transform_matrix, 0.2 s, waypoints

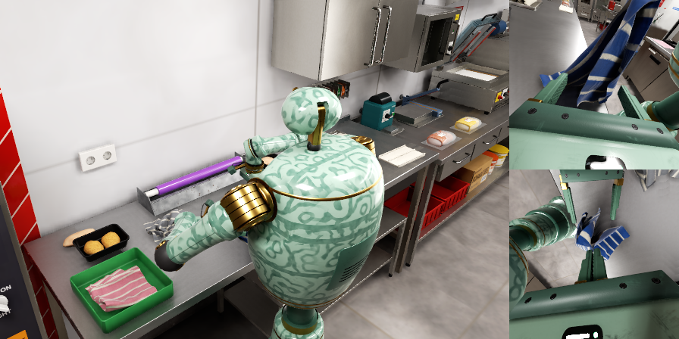R 339 -68 252, 5 1 -100, 99 -13 5, 1. L 363 -18 128, -28 -91 -31, -96 28 4, 94. Base. Camera -650 832 1105, 64 -59 -48, -67 -75 3
right matrix: 0.129 0.990 0.052 0.339 0.992 -0.129 0.006 -0.068 0.012 0.051 -0.999 0.252; gripper: 0.001
left matrix: -0.050 -0.959 -0.278 0.363 -0.307 0.280 -0.910 -0.018 0.950 0.040 -0.309 0.128; gripper: 0.094
base: 0.000 0.000 0.000

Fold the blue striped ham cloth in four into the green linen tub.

right matrix: 0.128 0.990 0.052 0.339 0.992 -0.128 0.006 -0.068 0.012 0.051 -0.999 0.252; gripper: 0.000
left matrix: -0.051 -0.959 -0.278 0.359 -0.308 0.280 -0.909 -0.024 0.950 0.040 -0.310 0.125
